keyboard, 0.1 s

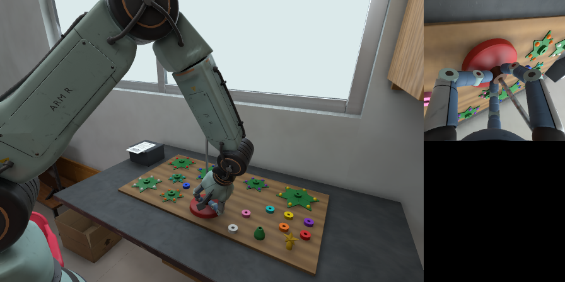R -8 440 605, -26 85 46, -42 -53 74, 21, tips 0 -12 132, 19 10 147, -20 11 147. Base. Camera 482, 0 36 93, 100 0 0

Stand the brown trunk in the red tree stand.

> z5 index -1 0 -1 middle 1 0 -1
